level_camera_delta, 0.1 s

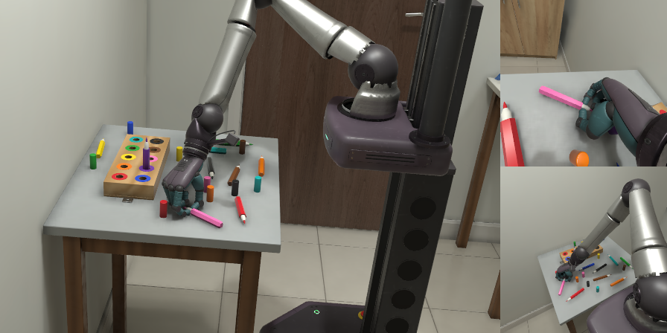R -80 795 1357, 18 97 -16, -65 0 -76, 0, tips 18 35 106, 19 56 107, 6 43 68, -10 40 61, -21 40 55. Base. Camera 790, 3 44 90, 100 -8 0

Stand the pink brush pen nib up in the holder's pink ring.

R500500500500500500501t500504499i500495498m500500497r500500497l500500499 B500500500
